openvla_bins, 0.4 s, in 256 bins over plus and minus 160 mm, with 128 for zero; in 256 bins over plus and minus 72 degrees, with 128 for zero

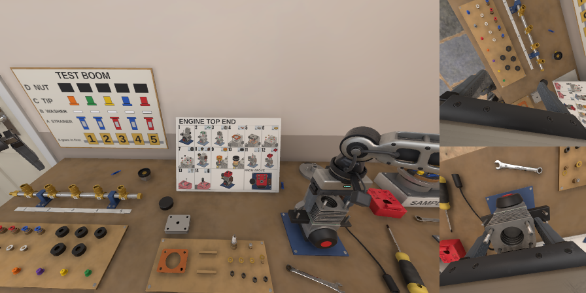R 297 169 466, 0 84 55, -100 -1 2, 88. L -415 66 309, -15 66 74, 63 -51 58, 110. Base. Camera 537, 0 -83 -55

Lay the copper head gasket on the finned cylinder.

123 94 105 128 128 128 204 128 128 128 128 128 128 255 128 128 128
